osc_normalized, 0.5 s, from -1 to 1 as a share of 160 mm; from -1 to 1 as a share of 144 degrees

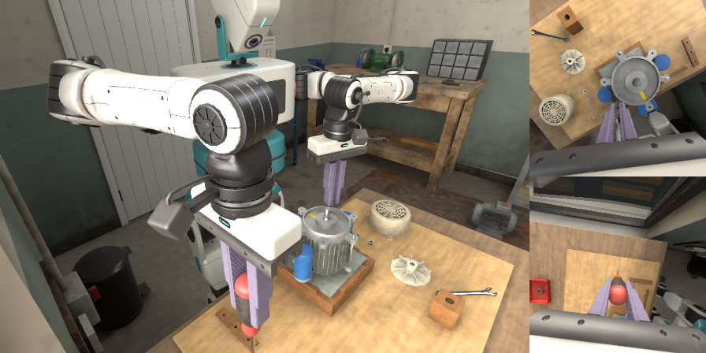R 580 -302 260, 0 0 -100, -99 -17 0, 28. L 395 52 189, 0 0 -100, -21 -98 0, 9. Base. Camera 806 -425 597, -72 49 -49, 57 82 -2

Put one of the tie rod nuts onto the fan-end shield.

[0.000, 0.000, 0.000, 0.000, 0.000, 0.000, 0.99, 0.003, -0.001, -0.001, -0.001, 0.001, -0.288, 0.90, 0.000, 0.000, 0.000]
